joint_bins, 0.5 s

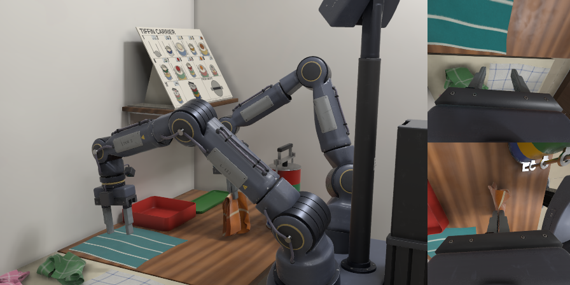R joints -26 25 -20 103 -12 63 105, 420 -178 134, -10 0 -99, -99 1 10, 2. L joints -6 49 -4 62 -17 79 -82, 576 209 112, -14 1 -99, -99 1 14, 56. Torso joints 467. Base. Camera -327 1354 625, 46 -87 -18, -88 -47 1

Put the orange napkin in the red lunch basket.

135 141 129 114 133 136 123 0 128 128 128 128 128 128 128 130 128 128 128 128
